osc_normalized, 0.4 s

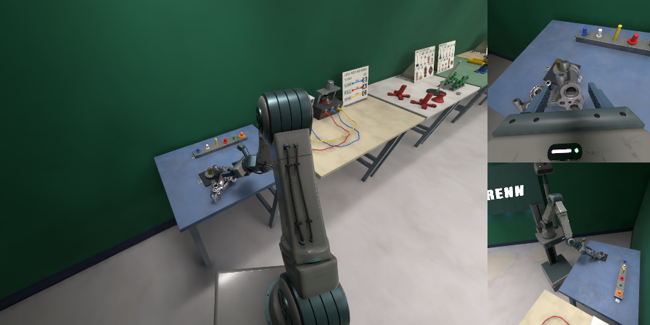R 597 170 899, 44 65 -62, 81 -58 -3, 76. Camera 5 144 1526, 71 -5 -70, -7 -100 0

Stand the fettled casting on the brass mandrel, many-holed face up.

[0.042, 0.065, -0.082, 0.000, 0.000, 0.000, -0.38]
